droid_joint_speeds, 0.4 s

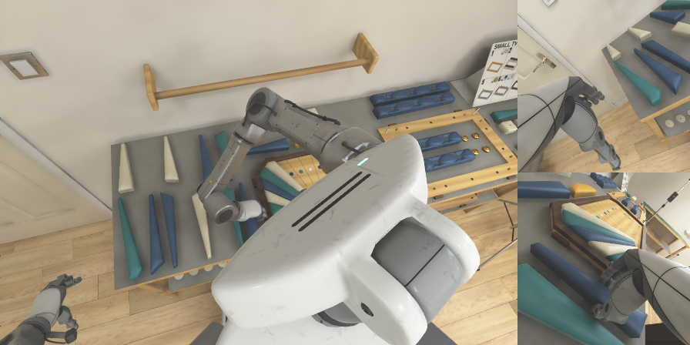R joints 65 26 -112 92 -102 84 22, 351 -166 842, 0 1 -100, -43 -90 -1, 34, tips 14 23 134, 25 73 135, 6 73 135, -11 75 131. L joints 29 88 -79 118 9 -18 70, 481 399 974, 0 0 -100, -91 42 0, 104, tips 9 10 133, 25 -112 135, 6 -113 135, -11 -113 131. Torso joints 911. Base. Camera 108 93 1839, 31 -37 -88, -71 -70 4

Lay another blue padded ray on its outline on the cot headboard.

[0.05, 0.03, 0.02, 0.08, 0.03, 0.03, 0.03, 0.84, 0.002, 0.030, -0.007, -0.001, -0.017, -0.005, 0.000, -0.011, -0.003, 0.000, -0.006, 0.000, 0.00, 0.00, 0.00, 0.00, 0.00, 0.00, 0.00, 0.00, 0.000, 0.000, 0.000, 0.000, 0.000, 0.000, 0.000, 0.000, 0.000, 0.000, 0.000, 0.000, 0.000, 0.000, 0.000, 0.000]
